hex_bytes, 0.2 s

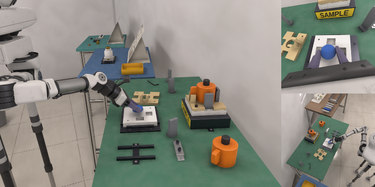R -35 492 952, 70 68 21, 28 0 -96, 47. Base. Camera 559, -1 41 91, 100 4 0

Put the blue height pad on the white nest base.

7F580681C800800800A97800800800
